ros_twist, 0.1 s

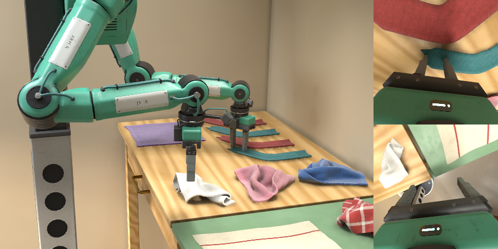R 223 -458 309, -2 1 -100, -25 -97 0, 110. L 555 60 162, 0 0 -100, 58 -82 1, 40. Base. Camera -136 -1748 846, 25 92 -30, 97 -26 0

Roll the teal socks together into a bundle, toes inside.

right_twist: {linear: {x: 0.000, y: 0.000, z: 0.000}, angular: {x: 0.00, y: 0.00, z: 0.00}}
right_gripper: {position: 0.110}
left_twist: {linear: {x: 0.000, y: 0.000, z: -0.014}, angular: {x: 0.00, y: 0.00, z: 0.00}}
left_gripper: {position: 0.040}
cmd_vel: {linear: {x: 0.000, y: 0.000}, angular: {z: 0.00}}
